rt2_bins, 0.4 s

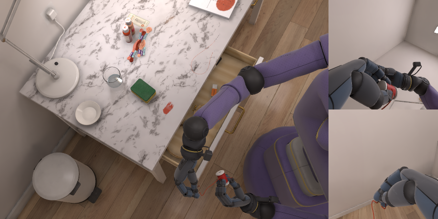R 632 19 1010, -27 74 -61, 96 21 -16, 0, tips 17 42 105, 26 38 106, 7 39 106. L 533 7 976, 24 -89 38, -84 -39 -38, 8, tips 20 -27 105, 26 -50 106, 7 -50 106. Camera 675 90 1976, -2 -34 -94, -97 25 -7

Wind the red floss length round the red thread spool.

0 126 107 80 179 141 124 255 128 128 128 128 128 128 128 128 128 128 128 128 128 128 128 255 128 128 128 128 128 128 128 128 128
